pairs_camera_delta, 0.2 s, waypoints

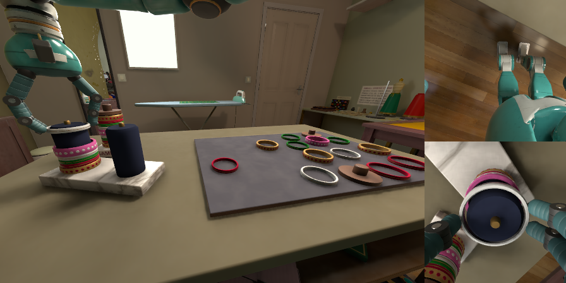R -302 -42 295, -2 95 32, -66 23 -71, 62, tips 0 -41 146, 12 38 147, -12 37 147. L -274 -103 -46, 0 94 34, 83 -19 53, 126, tips 0 75 145, 12 -74 147, -12 -74 147. Base. Head -34 20. Camera 192, 0 -94 -34

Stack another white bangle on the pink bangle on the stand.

R: position x=+0 y=+22 z=+8 rotation rx=+0.0 ry=-0.1 rz=+0.0 grip=-3 thumb thumb_x=+0 thumb_y=+2 thumb_z=+0 index index_x=+0 index_y=-1 index_z=+0 middle middle_x=+0 middle_y=-1 middle_z=+0 | L: position x=+0 y=+0 z=+0 | base forward=+0 left=+0 turn_left=+0.0 | head pan=+0.2 tilt=-0.1
